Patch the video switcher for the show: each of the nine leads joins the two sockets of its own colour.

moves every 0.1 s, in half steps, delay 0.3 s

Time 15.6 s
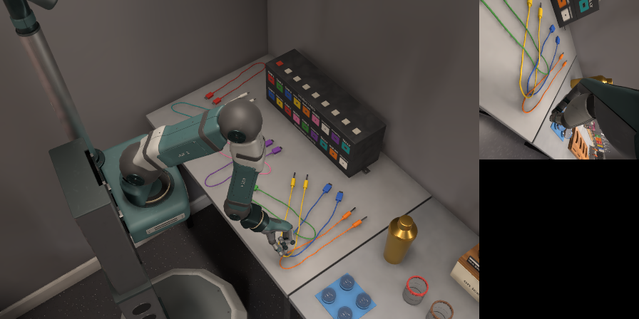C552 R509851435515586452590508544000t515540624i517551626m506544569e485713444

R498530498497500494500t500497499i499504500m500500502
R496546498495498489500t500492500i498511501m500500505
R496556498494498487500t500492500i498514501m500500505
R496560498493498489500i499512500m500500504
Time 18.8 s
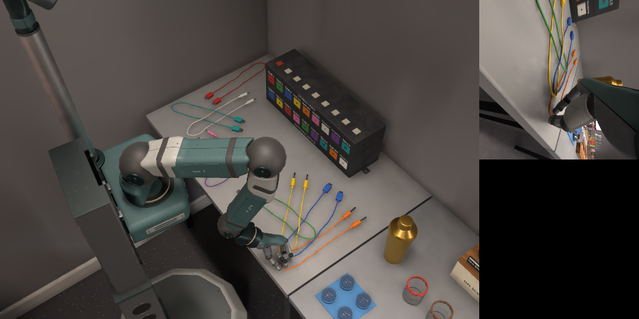C552 R508871434527581448589500545004t515533625i516561627m506544574e498743440

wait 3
R500504500
R500506500
R500506500
hold
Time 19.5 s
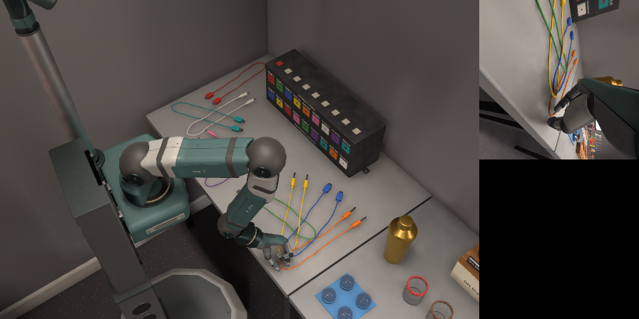C552 R508872434527581448589500545006t515531625i515562626m506544575e498743440

hold
Rt501506500i501493500
R500504500
Ri501492500
Rt500506500i501490499
Rt500505500i502489498
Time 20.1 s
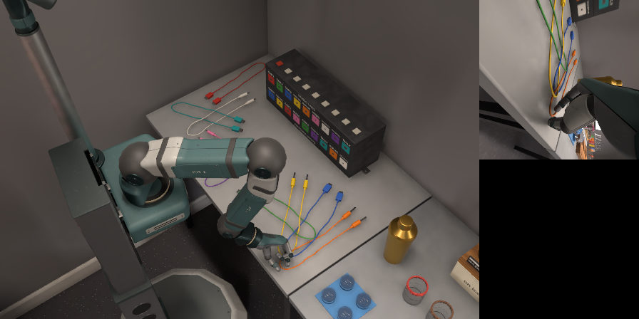C552 R508872434527581448589499545004t515533625i515561627m506544575e498743440

Rt500505500i502488497
Rt500507500
hold
R500488500t501507499
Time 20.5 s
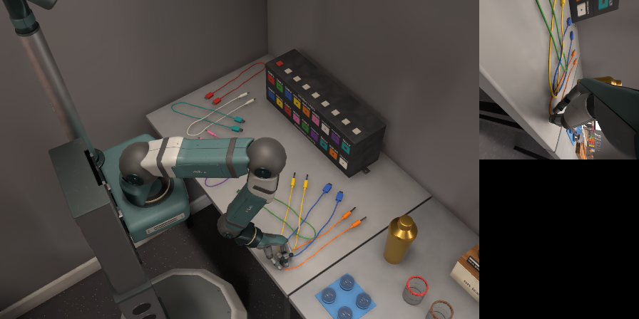C552 R508872434527581448589499545000t515539625i516554626m506544575e498744440

R500466502500498502500t501506498i501493498m500500499
R504430502499496508500t502512496i502489496m500500497
R507396505500494516500t502514495i502487495
R505412505500496516500m500500497
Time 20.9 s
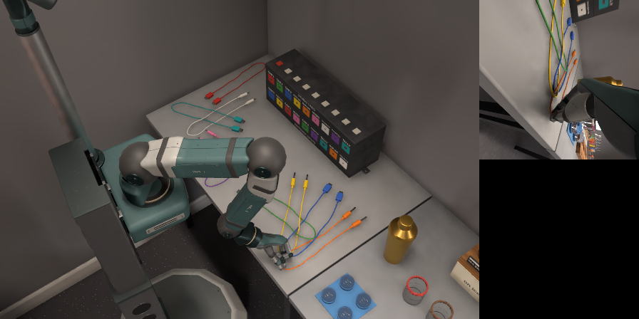C552 R508871434527581448589500545000t514541626i517552626m506544575e498742440

R502460502t502506497i501495498m500500497
Rm500500497
Rt502508497i501494498
R500500498t502507498i501495498m500500497
